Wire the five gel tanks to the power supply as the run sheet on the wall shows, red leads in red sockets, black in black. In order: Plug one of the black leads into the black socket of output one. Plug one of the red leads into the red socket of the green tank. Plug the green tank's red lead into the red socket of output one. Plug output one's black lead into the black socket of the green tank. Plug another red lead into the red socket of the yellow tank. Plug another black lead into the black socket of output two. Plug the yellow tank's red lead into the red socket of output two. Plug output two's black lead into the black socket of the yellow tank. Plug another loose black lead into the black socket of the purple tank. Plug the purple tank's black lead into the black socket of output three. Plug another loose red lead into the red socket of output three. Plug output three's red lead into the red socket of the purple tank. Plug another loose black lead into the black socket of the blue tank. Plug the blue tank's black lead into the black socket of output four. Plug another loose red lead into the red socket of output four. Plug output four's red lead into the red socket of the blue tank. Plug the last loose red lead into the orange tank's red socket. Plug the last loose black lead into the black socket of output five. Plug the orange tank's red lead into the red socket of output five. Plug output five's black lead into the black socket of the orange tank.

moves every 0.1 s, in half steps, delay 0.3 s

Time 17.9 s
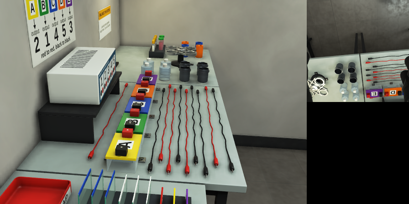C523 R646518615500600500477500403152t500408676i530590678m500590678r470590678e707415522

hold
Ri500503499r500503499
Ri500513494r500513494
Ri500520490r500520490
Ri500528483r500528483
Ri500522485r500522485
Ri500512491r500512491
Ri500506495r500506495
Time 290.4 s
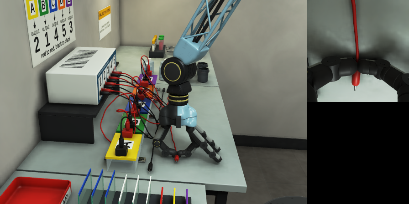C523 R523640461503599489600497496000t500487656i530627655m500508658r470623659e578471453

R499456518501494505500
R495424535504490512500
R492402549507488519500
R490400567512484526500
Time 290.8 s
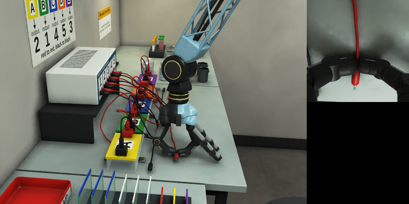C523 R523635463501599490600499498000t500487657i530624657m500508659r470623658e580467455

R487406579518480532500
R481418589525476536500
R478428594528474538500
R476444593531474533500
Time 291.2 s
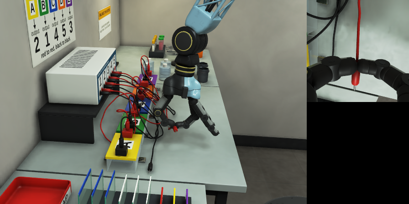C523 R520615477483598497598517511000t500487657i530624657m500508659r470623658e592449463

R476456590530476528500
R474464582529474525500e501478571
R469468589528472524500e497486563
R468470591529470522500e491492565
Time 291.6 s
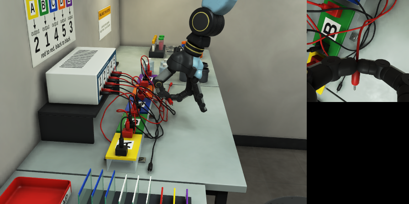C523 R515602495461591510588534532000t500487657i530624657m500508659r470623658e597439476

R467474592527472521500e486496573
R471478595527472521500e483502574
R472478597526472523500e479506574
R474480606526472527500e471516578
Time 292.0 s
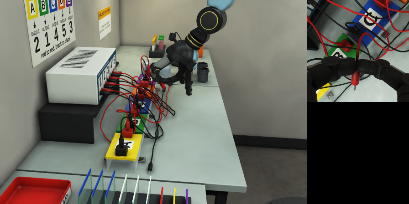C523 R508595514443580518572538558000t500487657i530624657m500508659r470623658e597435492

R474484613527470533500e460528581
R476490617528474538500e447546576
R479494616529480541500e436562571
R482500611531484542500e425580562
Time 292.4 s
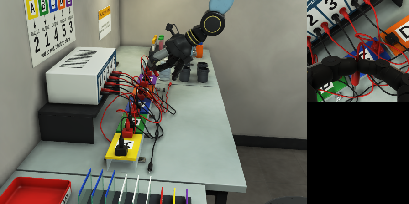C523 R501590535426565518550535579000t500487657i530624657m500508659r470623658e592436508

R484504607531488542500
R483512597532494540500e425602567
R484520588532498536500e429608563
R484528581531498533500
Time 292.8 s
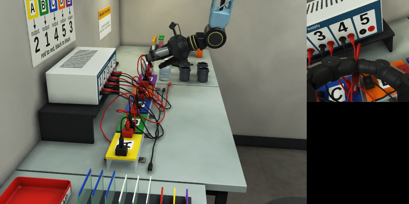C523 R496588562407533516526526593000t500487657i530624657m500508659r470623658e576453527

R484542570532500529500e443620564
R486560557529502525500e458620585
R491562539520502517500e471604571
R498554520510502511500
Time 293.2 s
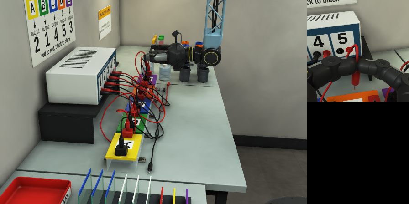C523 R493592577402510518519511598000t500487657i530624657m500508659r470623658e566470536

R499532502504500505500
R501514498
hold
hold
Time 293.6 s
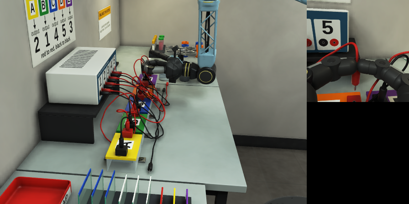C523 R491603584402497519519500598000t500487657i530624657m500508659r470623658e559490550

hold
R502502501
R504506500
R504510500
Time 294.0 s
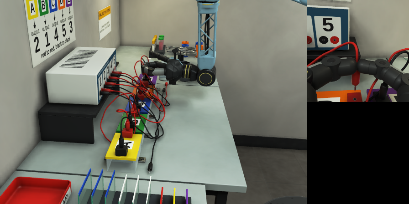C523 R491604584402496519519500598000t500487657i530624657m500508659r470623658e558492550

R505510499
R505510499
R505510499
R502508501
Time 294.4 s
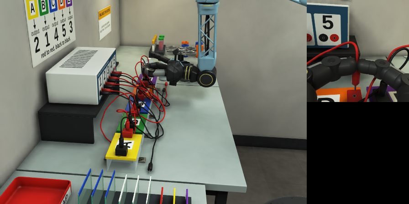C523 R492605584402496519519500598000t500487657i530624657m500508659r470623658e558494550

R497508501
R495508501
R495508501
R497508501
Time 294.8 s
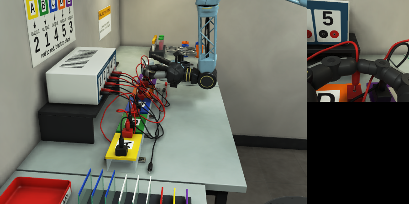C523 R492607584402496519519500598000t500487657i530624657m500508659r470623658e558496551

R497508501
R500506500
R505506499
R509506496
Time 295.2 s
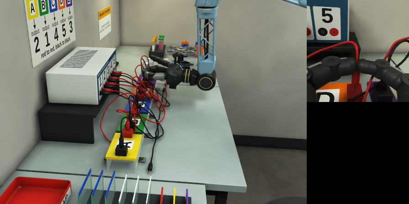C523 R491609584402496519519500598000t500487657i530624657m500508659r470623658e557498551

R509504496
R509504496
R509506496
R505508499
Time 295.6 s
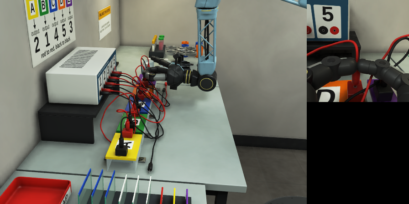C523 R493610584402496519519500598000t500487657i530624657m500508659r470623658e557498551

R503512499
R503516499
R503518499
R502520501e495514497
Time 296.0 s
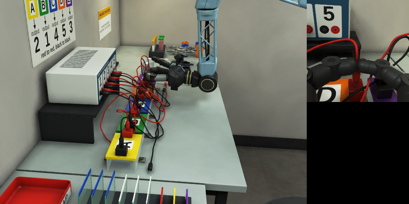C523 R493610583402496519519500598000t500487657i530624657m500508660r470623658e557499552

R502520501e495516497
Re497512498
hold
hold
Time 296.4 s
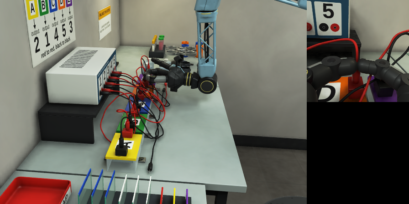C523 R493612583402495519519500598000t500487657i530624657m500508660r470623658e556501552

R503512499t500500501m500491494r500501499
R503510499t500496500m500507500
R501506498t500492501m500512500
R498504499t500491500m500514500r500504497
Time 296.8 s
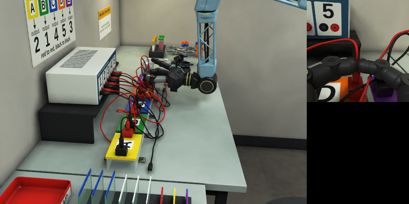C523 R493612583402495519519500598000t500487657i530624657m500508660r470623658e556501551

R498502499t500491501m500507501
R500498500t500496500m500501500r500502498
R503496499t500501500
R504498500t500502500m500498500
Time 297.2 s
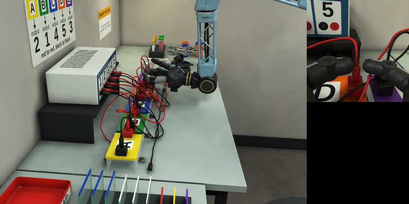C523 R493612584402496519519500598016t500480658i530624657m500519660r470623658e556500551

R510500499
R518500497
R532492489502500497500
R545480480505500491500
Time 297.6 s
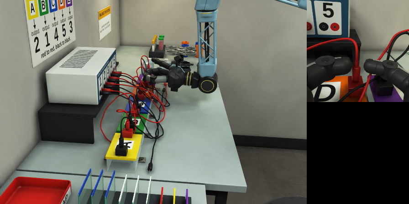C523 R494612583402496519519500598016t500479658i530624657m500519660r470625657e557500551

R558464458511498481500e508434456
R565458439515496472500e514408431
R552458426516492465500e525392417
R531464425518488462500
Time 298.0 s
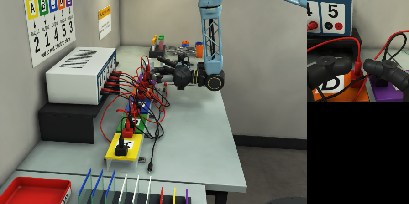C523 R503608578402503519519494598015t500480658i530624657m500518660r470624657e558492547

R515466425518484459500
R504468423519482458500
R498470422519482458500
R495474420518482459500e576394413
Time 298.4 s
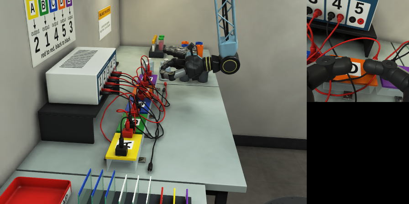C523 R511601564404524514509480598015t500480658i530624657m500518660r470624657e562475534

R493474414516482458500e583404417
R493474411517482457500e588412425
R499474406519482458500e591422431
R504474397518484459500e588434436
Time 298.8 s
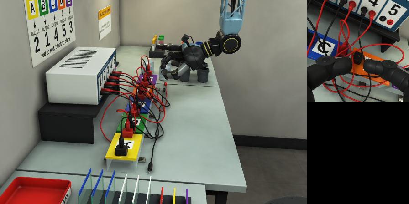C523 R511596547414550506488467594015t500480658i530624657m500518660r470624657e576452516

R510474387517486461500e583446440
R518476378515486460500e577456442
R527478371514484462500
R535480369515482464500
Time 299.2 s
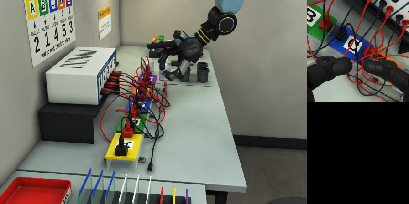C523 R511591526431573504466463586015t500480658i530624657m500518660r470624657e594435500

R538484368512478465500
R538488368510472464500
R535494372510466464500
R533504373507460462500
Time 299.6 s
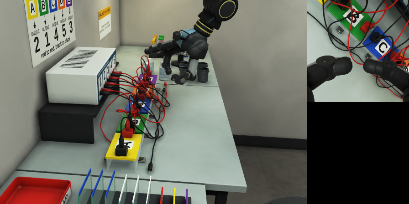C523 R519586494455589505442467575015t500480658i530624657m500518660r470624657e612426487

R527516374504456458500
R520530379503454457500
R514548384497454458500e408560489
R508574397493458461500e407576460
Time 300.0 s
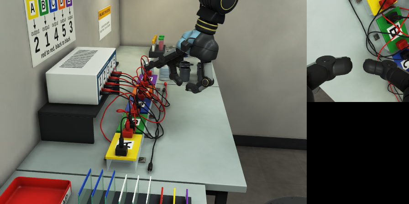C523 R527587467480598503417482552015t500480658i530624657m500518660r470624657e608428491

R504590420494466468500e413584447
R500594453494478480500e423578465
R499584478493490489500
R500566496494496494500
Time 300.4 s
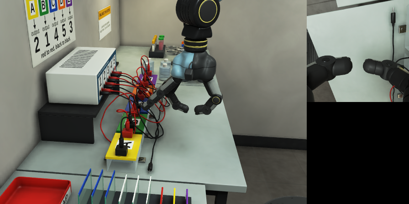C523 R530598447505600500404505526015t500480658i530624657m500518660r470624657e594438486

R500544500
R500520500500500500500
R501504503500500500500
R499500502
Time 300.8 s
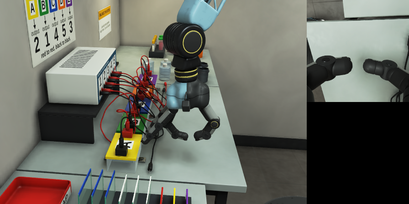C523 R530614442514599497403514518015t500480658i530624657m500518660r470624657e581452481

hold
R501504503
R502518508
R502536515
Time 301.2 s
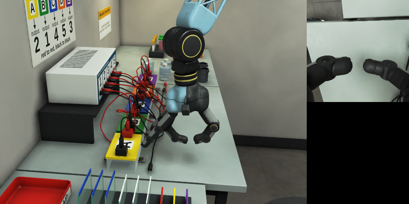C523 R530615442514599497403514518015t500480658i530624657m500518660r470624657e579453481

R503554518
R503562518
R503560514
R502552508
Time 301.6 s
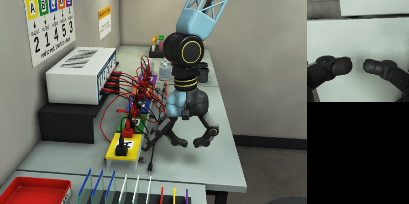C523 R530621444514599497403514518015t500480658i530624657m500518660r470624657e577456481

R501538503
R502524501
R507512500
R517504499i500502498
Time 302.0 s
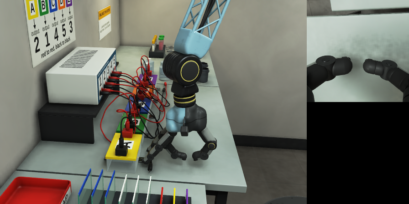C523 R531633447514599497403514518015t500480658i530624657m500518660r470624657e571464480

R531500500i500502498
R538500499i500501499
R540500499i500498501
R540498499i500498502
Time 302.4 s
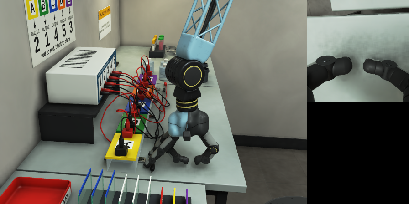C523 R535635447513599497403514518015t500480658i530626655m500518660r470625657e571464479

R539498500
R540500503
R540500503
R534496502i500501499
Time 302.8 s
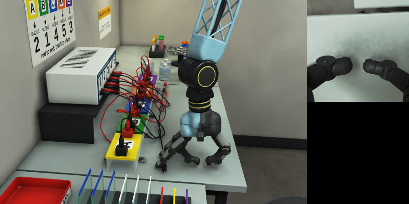C523 R542635446513599497403514518015t500480658i530626656m500518660r470625657e573462478

R516484500i500499501
R500472500500496500500
R495458501497482501500
R493446500495462501500
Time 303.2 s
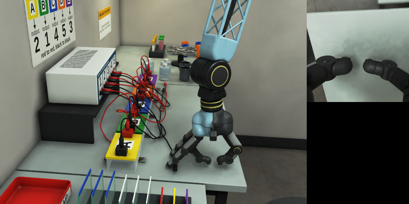C523 R550634447513599497403514518015t500480658i530626656m500518660r470625657e576459477

R487442502492440502500
R482446499489422503500
R479456499489412503500
R479466499491410504500
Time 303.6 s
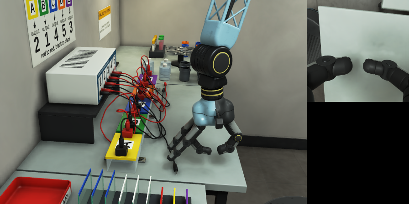C523 R548623447512599497401512490015t500480658i530625657m500518660r470625657e580452484

R479476499493412503500
R480482498493412503500
R479486499493412503500
R477488500495412504500
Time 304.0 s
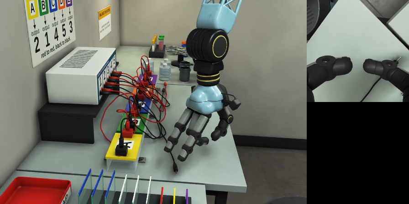C523 R543615446511599498429507430015t500480658i530625657m500518660r470625657e579450495

R475492499494414506500
R476496497494414506500
R475496499492414505500
R475496499491412504500
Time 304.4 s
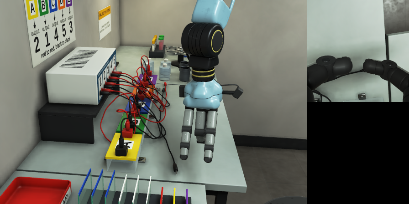C523 R538613446509600500488501401015t500480658i530625657m500518660r470625657e576452503

R474500501488412504500
R476504502488412504500e472540570
R478506501488412504500e469546570
R477510500486412503500e471550567
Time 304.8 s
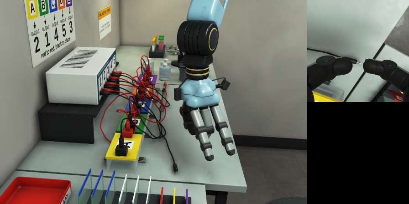C523 R534612446506600499545496411015t500480658i530625657m500518660r470625657e573456510

R478516501488412504500e472554558
R479526499489416507500e473556549
R484534500492426509500e474554536
R487540499495442509500
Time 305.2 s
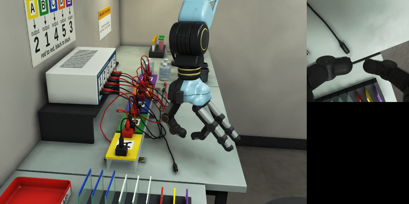C523 R528614446506600492594492466015t500480658i530625657m500518660r470625657e565469528

R493542500497462505500
R498536499498480503500
R500520500499492502500
R502506501
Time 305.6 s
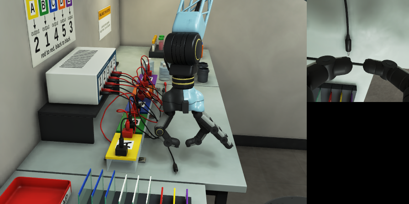C523 R525622445505599490599496511015t500480658i530625657m500518660r470625657e560480533

hold
hold
R490514505500504500500
R482532510500506500500
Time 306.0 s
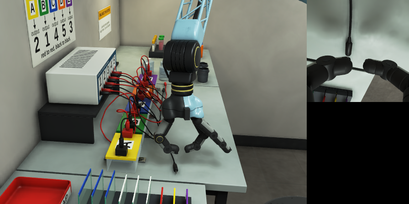C523 R525625445505599490599497515015t500480658i530625657m500518660r470625657e559481533

R478550513500508500500
R482556510500508500500
R490548505
R496534502
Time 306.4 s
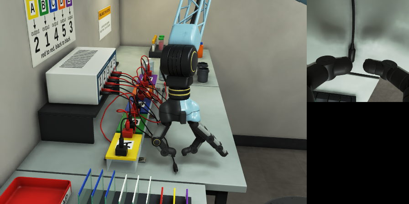C523 R522630447505599490599496511015t500480658i530625657m500518660r470625657e558484533

R499518502
hold
hold
R503504499t500502501m500497500
